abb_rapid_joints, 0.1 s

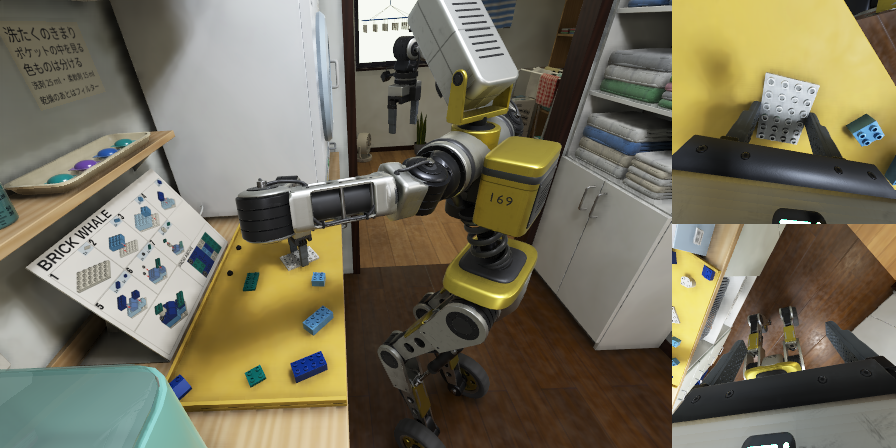R joints 132 43 -94 117 -52 98 -105, 311 -142 290, 0 0 -100, 0 -100 0, 110. L joints 108 69 -124 120 -93 72 122, 362 298 23, 0 0 -100, -95 31 0, 63. Torso joints 391. Base. Camera -214 734 571, 59 -61 -53, -74 -67 -6
T_ROB_R: MoveAbsJ [131.5,43.3,-94.0,116.9,-51.9,98.0,-104.7], vmax, fine, tool0;
T_ROB_R: g_MoveTo 110.0;
T_ROB_L: MoveAbsJ [107.6,69.0,-123.6,120.0,-93.0,72.0,121.5], vmax, fine, tool0;
T_ROB_L: g_MoveTo 62.7;
Set_torso [391.3];
Set_base [0.0,0.0,0.0];

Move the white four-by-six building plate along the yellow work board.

T_ROB_L: MoveAbsJ [107.6,69.2,-123.6,120.0,-93.0,72.1,121.3], vmax, fine, tool0;
T_ROB_L: g_MoveTo 77.7;
Set_base [-0.4,0.0,0.0];
